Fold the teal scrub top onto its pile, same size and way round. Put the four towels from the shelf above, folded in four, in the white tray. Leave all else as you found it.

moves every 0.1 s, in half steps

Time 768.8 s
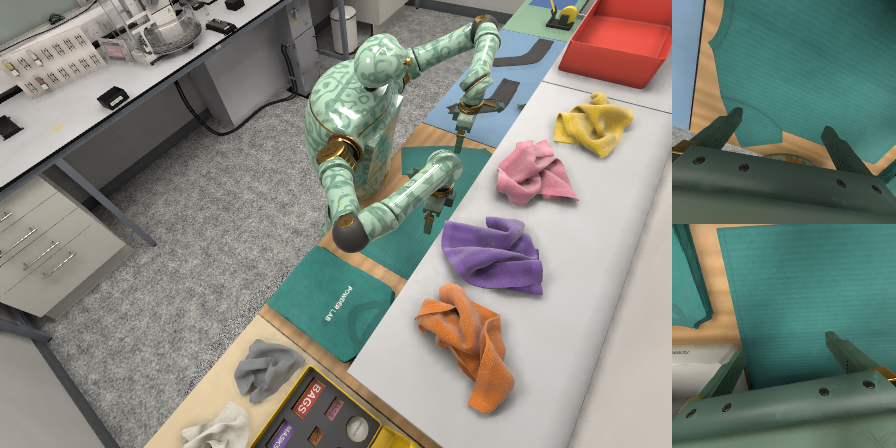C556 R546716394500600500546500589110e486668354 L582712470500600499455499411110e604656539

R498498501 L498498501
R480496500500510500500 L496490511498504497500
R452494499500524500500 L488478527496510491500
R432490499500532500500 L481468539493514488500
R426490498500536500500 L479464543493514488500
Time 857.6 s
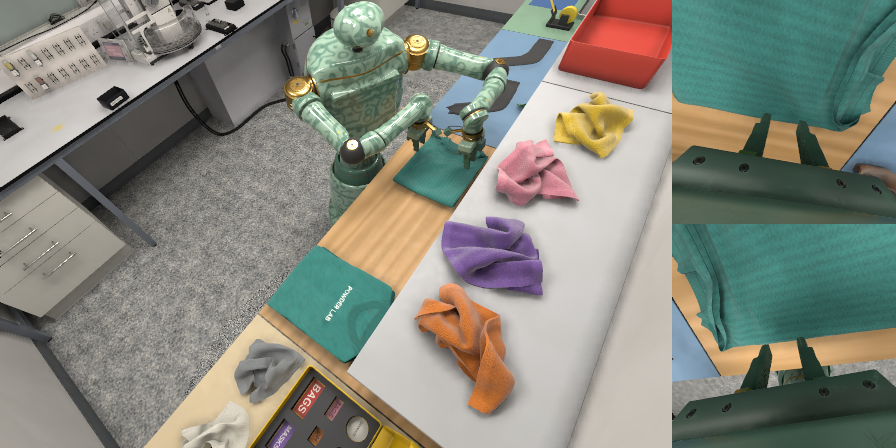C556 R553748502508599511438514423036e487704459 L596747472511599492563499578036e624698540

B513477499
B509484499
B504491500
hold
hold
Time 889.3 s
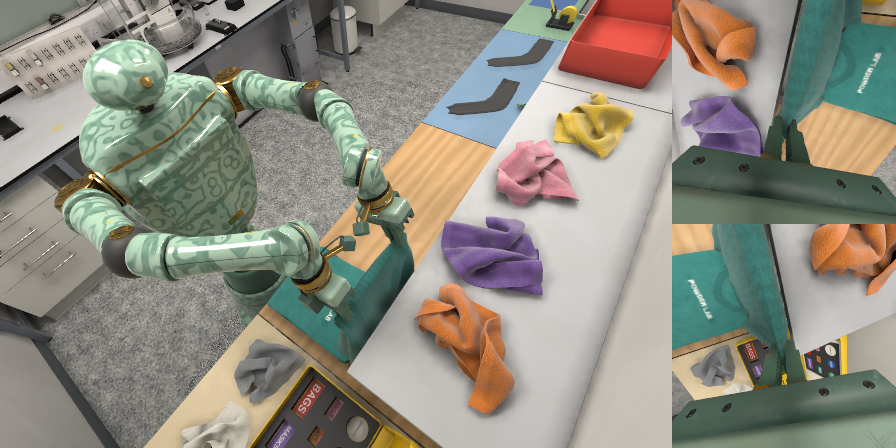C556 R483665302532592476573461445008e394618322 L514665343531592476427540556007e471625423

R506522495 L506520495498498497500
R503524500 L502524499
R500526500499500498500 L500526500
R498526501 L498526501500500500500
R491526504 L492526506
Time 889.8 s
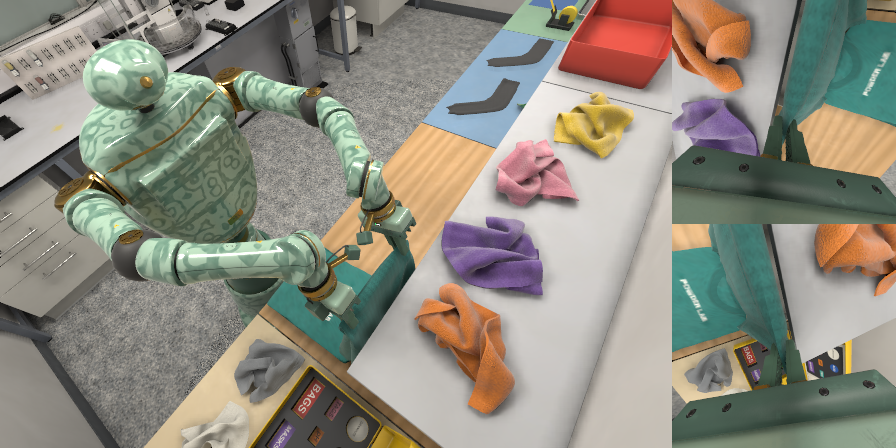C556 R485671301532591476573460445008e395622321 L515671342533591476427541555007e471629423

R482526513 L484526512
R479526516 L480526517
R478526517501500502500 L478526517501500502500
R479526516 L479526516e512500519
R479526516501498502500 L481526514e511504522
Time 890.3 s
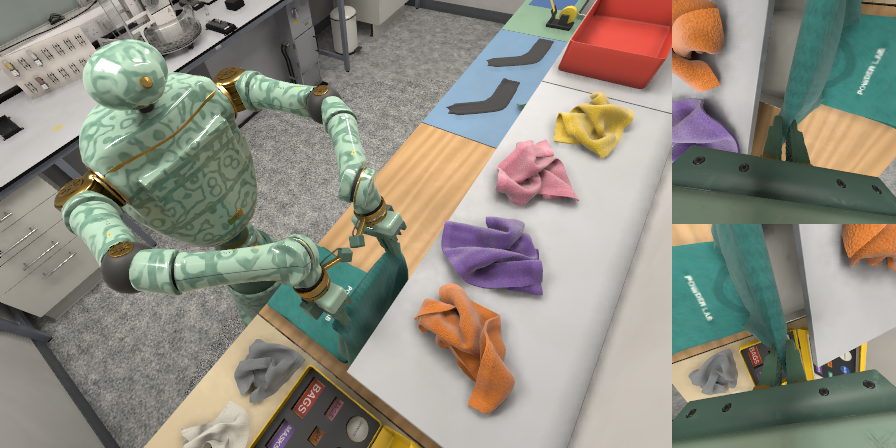C556 R480680305532592476573460445008e390623316 L511679346532592476427540555007e475631429

R478528514501498502500 L479526516500500503500e512506519
R479528516501500502500 L479526516
R479526516 L479526516
R479528516501500502500 L479528516
R479528516 L479528516501500502500
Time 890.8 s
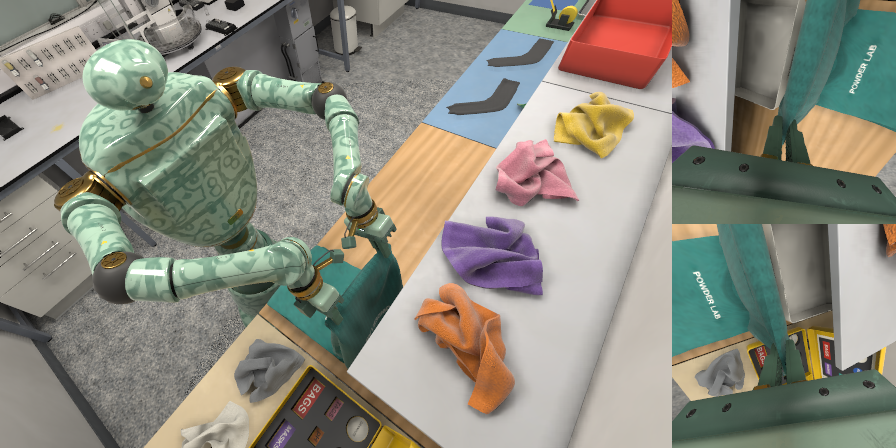C556 R475687309531592477573461444008e387625312 L505687349531592476426539555007e478633434

R479526516501500502500 L479526516
R479526516 L479526516
R481524514501498502500 L481524514501500502500
R487516510 L487516510
hold
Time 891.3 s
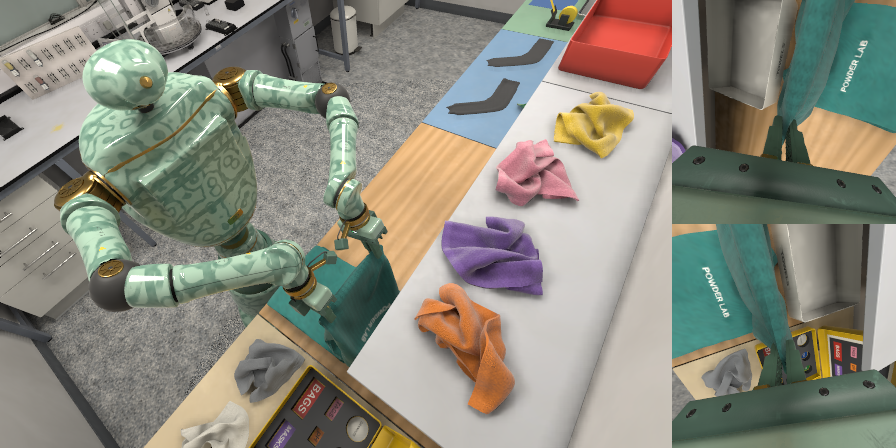C556 R470694312530593478574463444008e385627310 L501693353530593477426538556007e479636437

hold
R498498501
hold
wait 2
R498496501
L498496501
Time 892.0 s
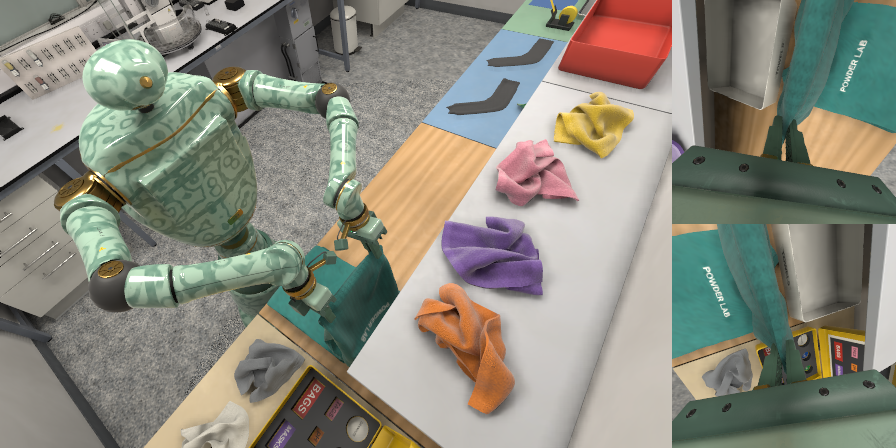C556 R470694312530593478574463444008e385627310 L501693353530593477426538556007e479636437

R498498501
L498498501
hold
hold
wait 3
R490510507 L490510507
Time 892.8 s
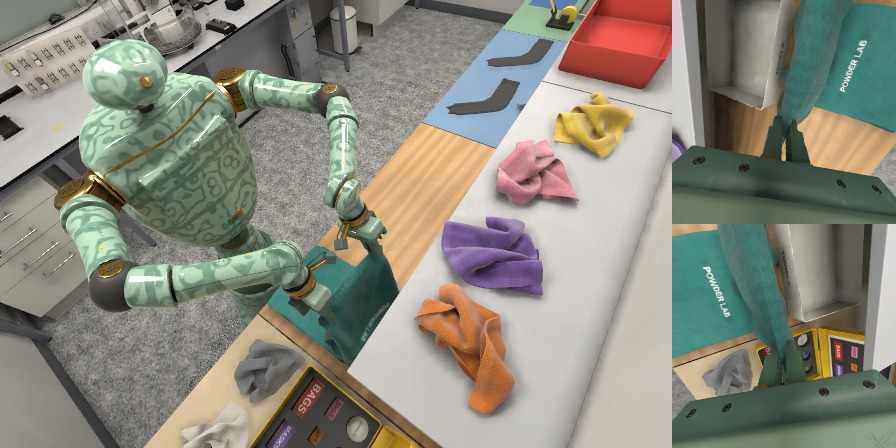C556 R470694312530593478574463444008e385627310 L501693353530593477426538556007e479636437

R481520514501500502500 L482520513501498502500
R478524517 L478524517
R476524515501500502500 L478522517501500502500
R478526517501500502500 L479524518
R478524517501500502500 L478526517501500502500
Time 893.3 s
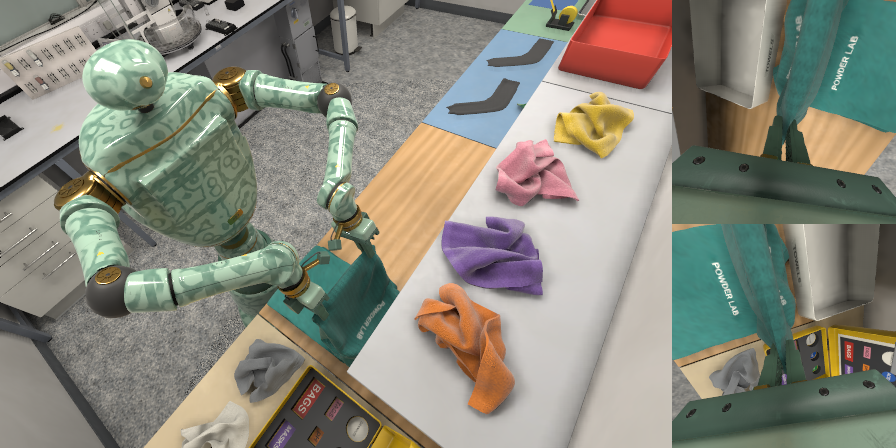C556 R465700316529593479575464444008e382629308 L496699357529593478426536556007e480638440

R478524517501500502500 L478526517
R478524517500500503500 L479524516500500503500
R478526517501500504500 L478524517501500504500
R478524517 L478524517
R479524516 L478526517
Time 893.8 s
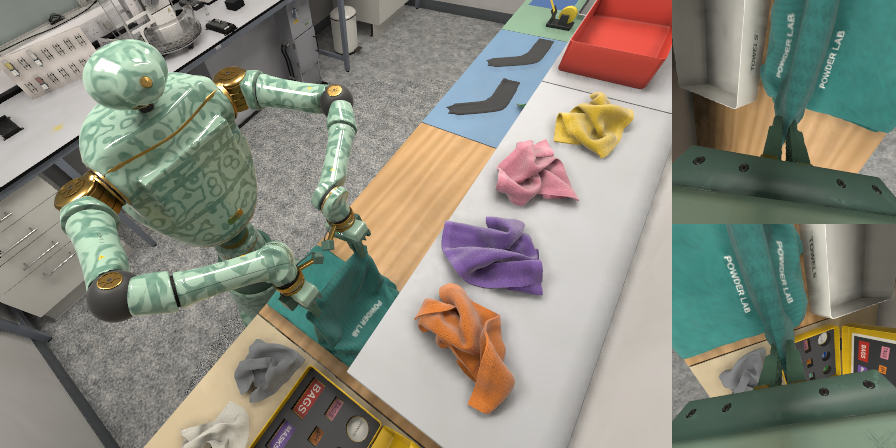C556 R460707320527594479575466443008e381632307 L491706360527594479425534557007e481641443

R478524517501498502500 L478524517501500502500
R478524517 L479524516
R478524517501500502500 L479524516502498503500
R478526517502500503500 L478526517
R478526514 L478524517501500502500
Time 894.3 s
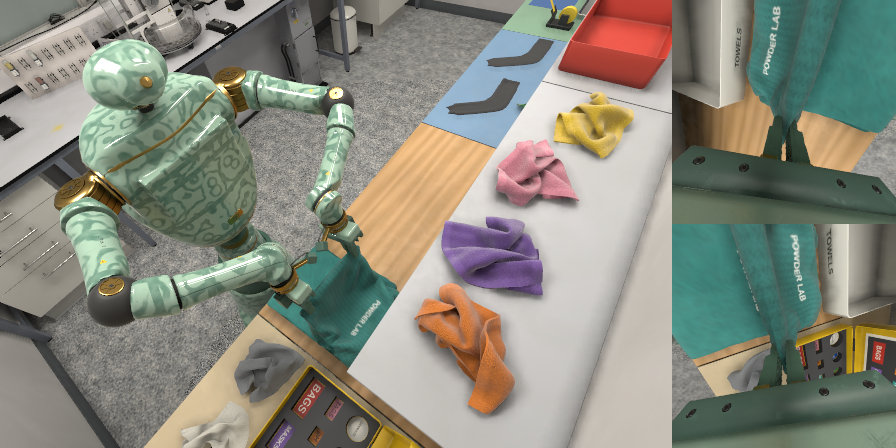C556 R454714324525595480576468443008e380635305 L485713365526595481424532557007e482644445

R476526515501500502500 L478524517501500502500
R479522516501500502500 L479522516
R487512510 L487514510
R495504504
hold
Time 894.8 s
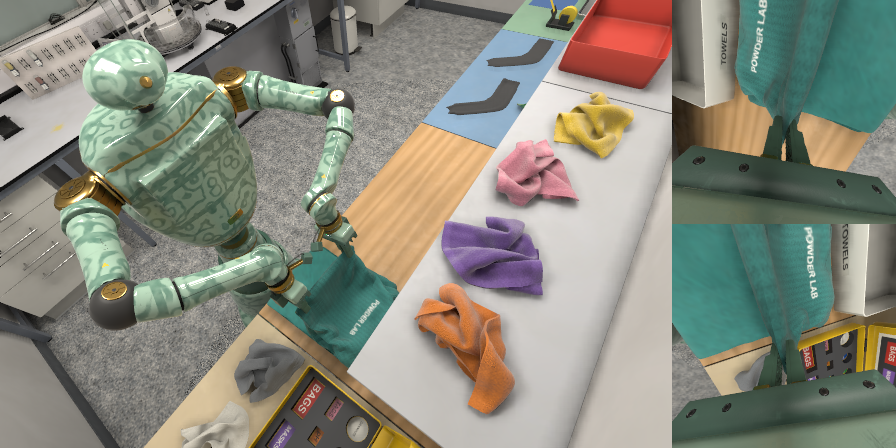C556 R450719327524595481576469443008e379637305 L481718368525595481424531557007e482646446

hold
hold
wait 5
R505482496 L505482496
R510466493499500498500 L510466493
R513456490 L513458490499500498500
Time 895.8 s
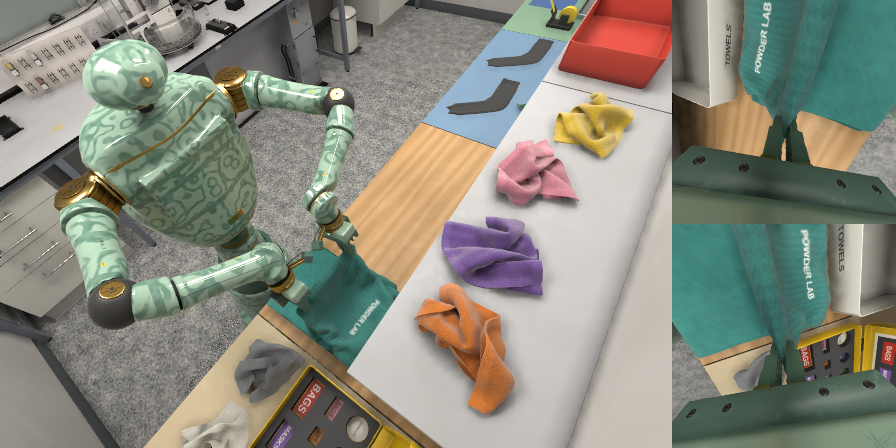C556 R451715326525595481576469443008e379635305 L482715367525595481424531557007e482644446

R513458490 L513458490
R514458489499500498500 L514458489
R514458489 L514458489499500498500
R513456490 L514458489
R513456490499498498500 L513458490
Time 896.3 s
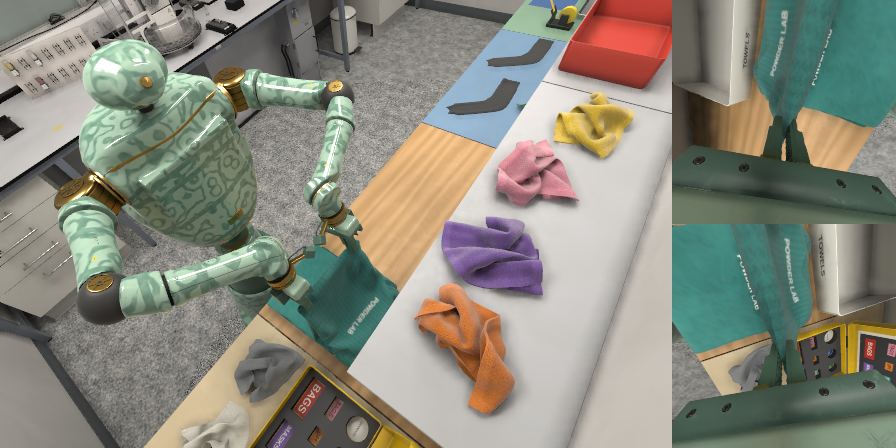C556 R455705324526595480575468443008e379629305 L485705364526594480425533557007e482639445

R514458489 L513458490
R514458489499500498500 L513458490499498498500
R513458490 L514458489
R511460492499500498500 L513460490499500498500
R506476495 L508474494e498478497
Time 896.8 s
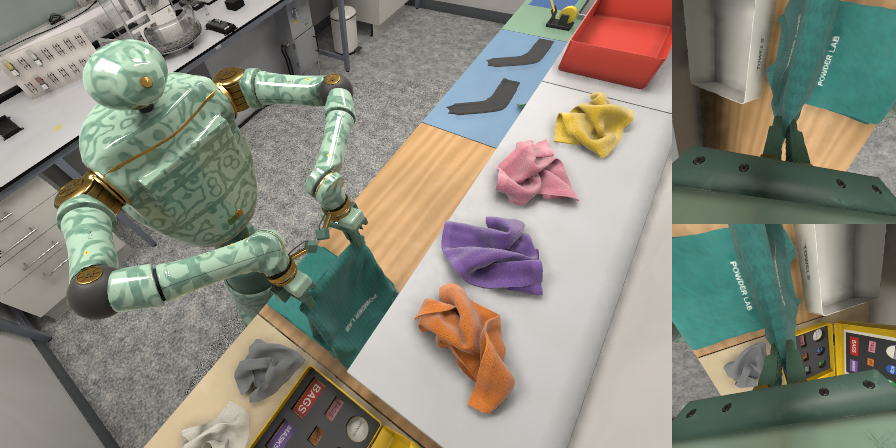C556 R459694321527594480575466443008e379624306 L489693361527594480425534557007e482634444

R503490498 Le499488498
R500498500
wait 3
L498498501
hold
hold
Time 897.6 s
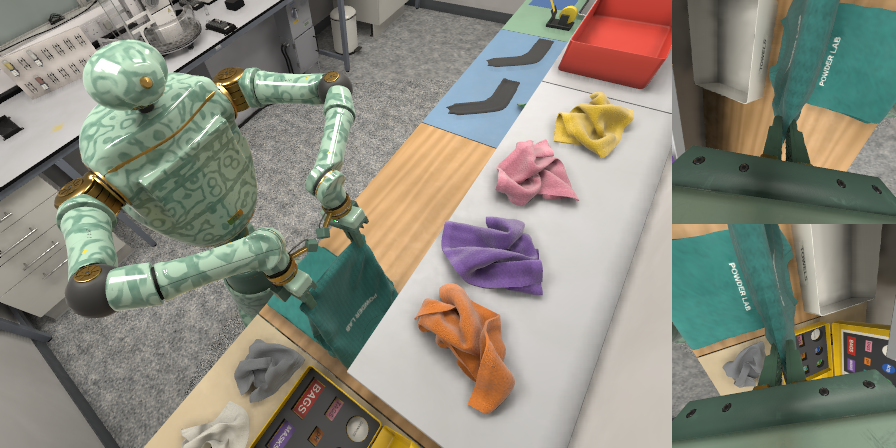C556 R459693320527594480575466443008e379623306 L490692361527594480425534557007e481632444

R490498507 L490498507
R482498513 L484496512501500502500
R479496516501500502500 L481496514
R481496514502500503500 L479496516501500502500
R481496514 L479498516501498502500
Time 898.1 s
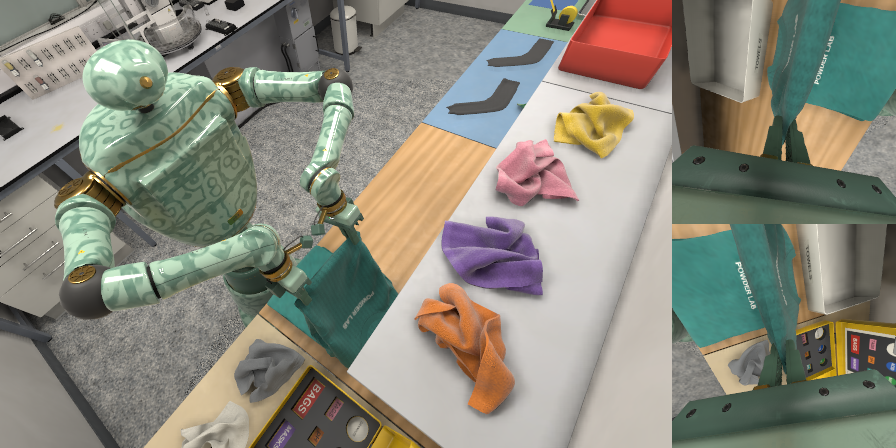C556 R455692323526594480575467443008e377623305 L486691364527594480425533557007e482631446

R480496513501498502500 L482498516502498503500
R478496514502500503500 L481498514
R481498514 L481496514501500502500
R487498510
L495498504
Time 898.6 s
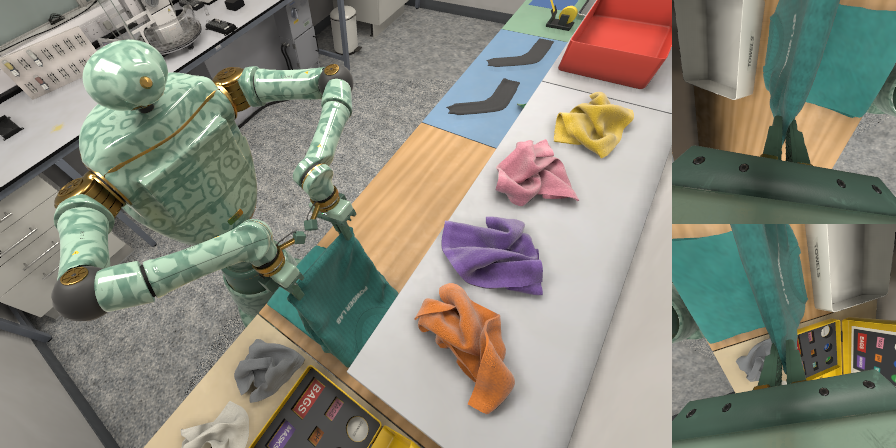C556 R451692326525595482576469442008e375622304 L482691367525595481424531557007e482630448

hold
R500500500
hold
hold
hold
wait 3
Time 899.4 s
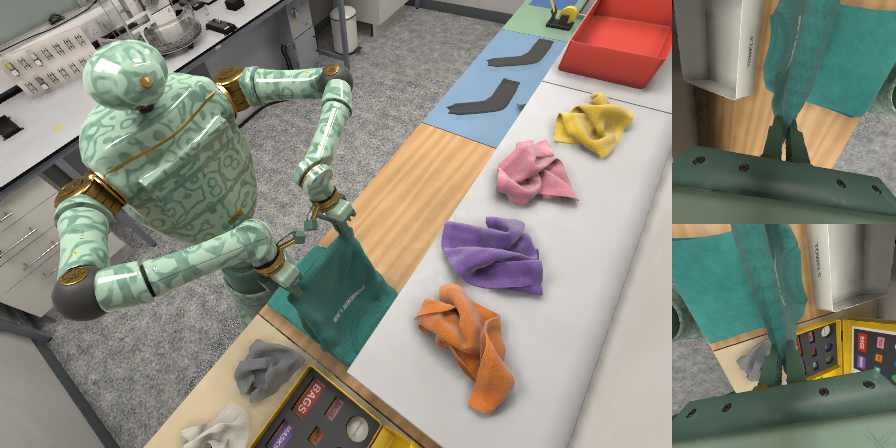C556 R451692326525595482576469442008e375622304 L482691367525595482424531557007e482630447

R492508509 L492508509
R484518515 L484520515
R479524518 L479524518501500502500
R479524518501498502500 L479524518
R479524518 L480524517
